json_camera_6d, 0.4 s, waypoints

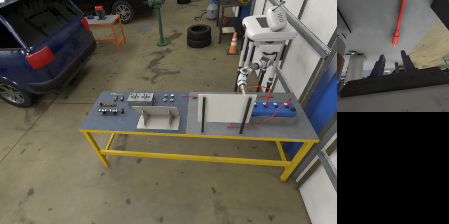R 565 87 1684, -48 71 52, 23 67 -70, 43. Base. Camera 1356, -10 -71 -69
{"arm": {"position": [0.565, 0.087, 1.684], "rotation": [0.845, 0.218, 0.489, 0.234, 0.671, -0.703], "gripper": 0.043}, "base": [0.000, 0.000, 0.000]}

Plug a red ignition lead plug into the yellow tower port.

{"arm": {"position": [0.573, 0.138, 1.711], "rotation": [0.846, 0.208, 0.491, 0.242, 0.671, -0.701], "gripper": 0.043}, "base": [0.000, 0.000, 0.000]}
